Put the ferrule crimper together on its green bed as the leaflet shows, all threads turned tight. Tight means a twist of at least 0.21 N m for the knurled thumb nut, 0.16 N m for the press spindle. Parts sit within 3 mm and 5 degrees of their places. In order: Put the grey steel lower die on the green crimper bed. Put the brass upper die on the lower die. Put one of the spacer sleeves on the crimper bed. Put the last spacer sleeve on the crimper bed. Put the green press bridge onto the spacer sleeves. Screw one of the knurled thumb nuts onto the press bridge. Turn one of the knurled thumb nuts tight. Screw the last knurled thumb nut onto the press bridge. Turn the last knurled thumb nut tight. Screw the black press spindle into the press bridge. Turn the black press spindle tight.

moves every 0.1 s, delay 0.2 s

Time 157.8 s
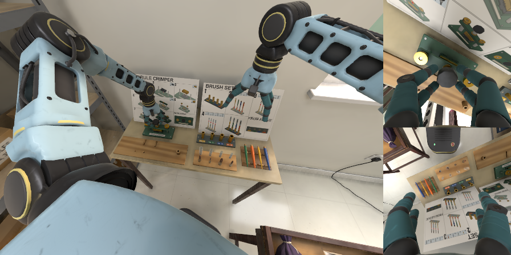C552 R546573331500600500414500551112t519434631i519566631m481566631r481434631e582529264 L448639372501600500591499541032t519524631i519476632m481476631r481524631e428526325

L500498498500497500500
hold
hold
L500499498500501500500t500494500i500506500m500505500r500494500
L500499499500504500500
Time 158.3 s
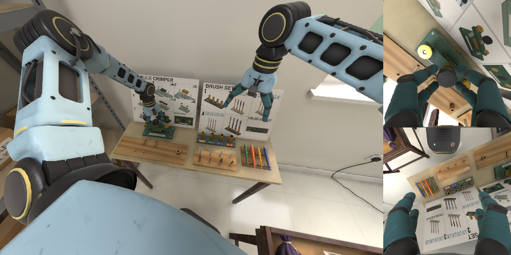C552 R546573331500600500414500551112t519434631i519566631m481566631r481434631e582529264 L448639372500600500582500558032t519524631i519476632m481476631r481524631e430525325

L500499499500513500500i500506500m500505500
L500499499500526500500t500494500i500506500m500505500r500494500
L500499498500544500500t500499500i500501500m500505500r500494500
L500499498500559500500t500498499i500503498m500502499r500497499
L500500498500570500500t500496498i500509497m500506498r500493497
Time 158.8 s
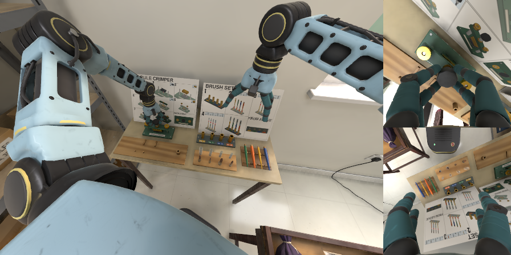C552 R546573331500600500414500551112t519434631i519566631m481566631r481434631e582529264 L448639372500600500587500549021t519518631i519481632m481481631r481519632e429526325

L500500499501575500500t500492497i500514495m500511496r500489495e482515497
L500499498501577500500t500491497i500516494m500513495r500486494
L501499498500578499500r500487495
L501499499500578500500i500514495
L501499499500578500500e488513497
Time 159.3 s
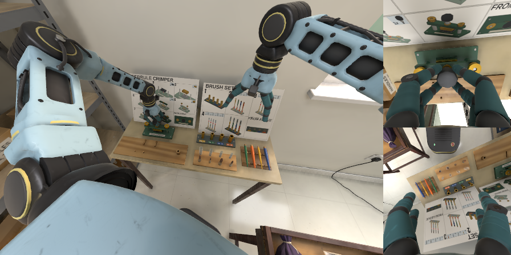C552 R546573331500600500414500551112t519434631i519566631m481566631r481434631e582529264 L448639372500600500594500465018t519517631i519483631m481484631r481517631e422530323

L501499498500578500500
L501499498500578500500
L500499498500578500500
L500499498499578500500
L501499498499579500500
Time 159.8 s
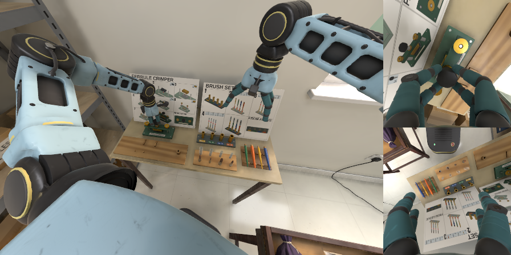C552 R546573331500600500414500551112t519434631i519566631m481566631r481434631e582529264 L448639372500600500518501402017t519516631i519483631m481484631r481517631e416535322

L501499498500579500500
L501499498500578500500
L501499498500578500500
L501499498500578500500
L500499498500578500500
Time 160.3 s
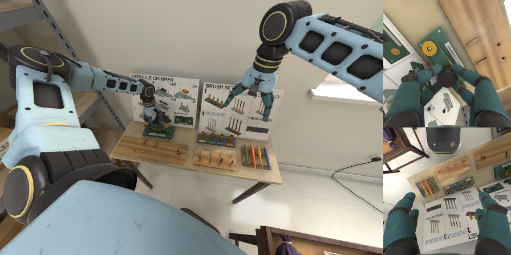C552 R546573331500600500414500551112t519434631i519566631m481566631r481434631e582529264 L448639372500600500425500434017t519516631i519483631m481484630r481517631e413539320

L500499498500578500500
L500499498500579500500
L500499498500579500500e505496503
L500499498500579500500
L500499498500578500500
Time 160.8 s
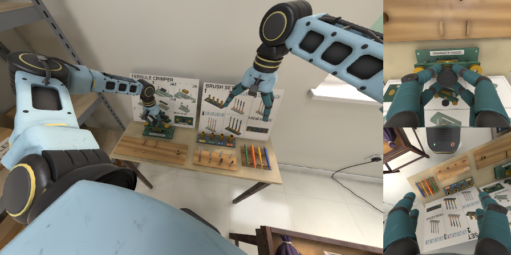C552 R546573331500600500414500551112t519434631i519566631m481566631r481434631e582529264 L448639372500600500405500531017t519516631i519483631m481484630r481517631e411542319

L500499498500578500500
L500499498501578500500
L500499498501577500500
L500499498501569500500
L500499498500558500500
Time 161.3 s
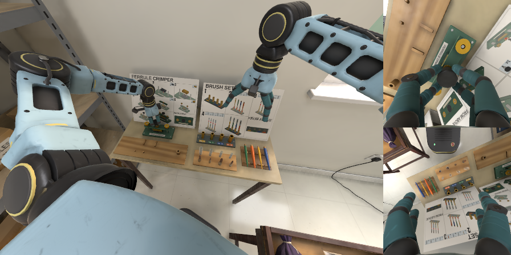C552 R546573331500600500414500551112t519434631i519566631m481566631r481434631e582529264 L448639372500600500478500597017t519516631i519483631m481484630r481517631e411542320

L500499499500539500500
L500499499500522500500
hold
Lt499496499i501510497m501507498r501491497
Li501510497m501507498r501491497
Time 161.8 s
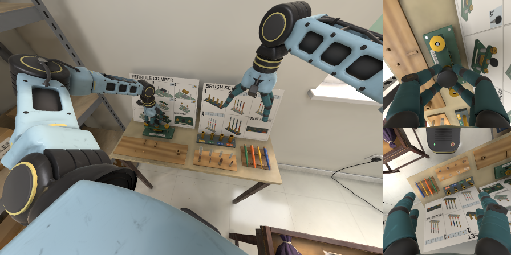C552 R546573331500600500414500551112t519434631i519566631m481566631r481434631e582529264 L448640372500600500547500588017t519516631i519483631m481484630r481517631e410543319

Li501510496m501507497r501491497
Lt499496499i501508497m501506498r501493498
L500499498500499500500t500499499i500503499m500502499r500498499
L500499498500496500500t500501500i500499500m500499500r500501500
L500499498500484500500t500503500i500497500m500497500r500503500
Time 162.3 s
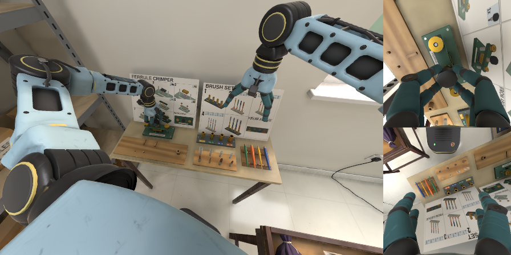C552 R546573331500600500414500551112t519434631i519566631m481566631r481434631e582529264 L448640373500600500549500587018t519517631i519483631m481483631r481517631e410543319

L500499498500470500500t500505500i500495500m500495500r500505500
L501499498501450500500t500506500i500493500m500494500r500506500
L501499498501434500500t500505500i500495500r500506500
L501498499500424500500t500502500r500503500
L500498499500419500500i500499500r500501500
